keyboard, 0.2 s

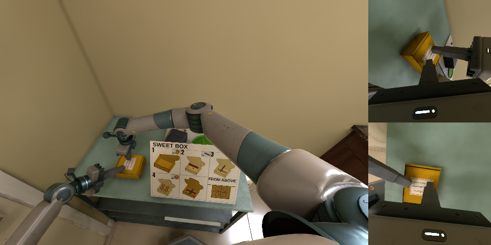R -315 684 425, -20 98 3, 10 -1 100, 0. L -327 673 355, 48 56 68, 32 -83 45, 0. Base. Camera 755, 0 69 72, 100 0 0

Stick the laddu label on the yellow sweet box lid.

R> a9 r1 s9 L> a9 r27 s12
